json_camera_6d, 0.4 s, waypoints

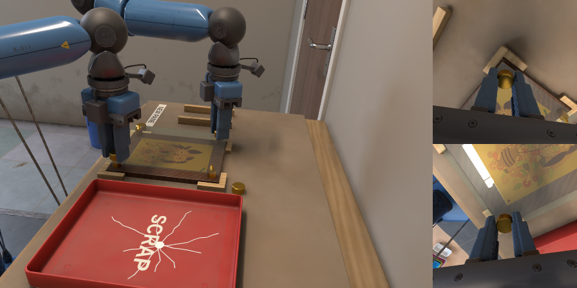R -194 15 664, -5 88 47, 90 25 -36, 23. L 8 -30 770, -5 88 47, 36 46 -81, 23. Base. Camera 401, 5 -88 -47
{"right": {"position": [-0.194, 0.015, 0.664], "rotation": [0.436, -0.405, 0.804, 0.898, 0.249, -0.362], "gripper": 0.023}, "left": {"position": [0.008, -0.030, 0.770], "rotation": [0.930, -0.128, 0.344, 0.363, 0.460, -0.810], "gripper": 0.023}, "base": [0.000, 0.000, 0.000]}

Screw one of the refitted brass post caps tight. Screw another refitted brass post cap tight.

{"right": {"position": [-0.194, 0.016, 0.664], "rotation": [0.442, -0.403, 0.801, 0.896, 0.252, -0.367], "gripper": 0.035}, "left": {"position": [0.008, -0.030, 0.770], "rotation": [0.930, -0.128, 0.344, 0.363, 0.460, -0.810], "gripper": 0.035}, "base": [0.000, 0.000, 0.000]}
